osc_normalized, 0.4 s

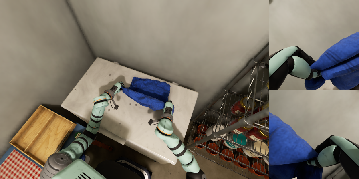R 608 -107 174, 55 4 -83, 83 6 55, 0, tips 13 32 106, 17 41 105, 7 41 106. L 610 199 176, 55 -6 -83, -82 10 -56, 0, tips 11 -30 105, 18 -41 105, 4 -42 106. Base. Camera 262 -119 966, 40 27 -88, 42 -90 -8

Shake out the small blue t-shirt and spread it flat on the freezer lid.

[0.000, 0.000, 0.000, 0.000, 0.000, 0.000, 1.00, 0.000, 0.000, 0.000, 0.000, 0.000, 0.000, 0.000, 0.000, 0.000, 0.000, 0.000, 0.000, 0.000, 0.000, 0.000, 0.99, 0.000, 0.000, 0.000, 0.000, 0.000, 0.000, 0.000, 0.000, 0.000, 0.000, 0.000, 0.000]
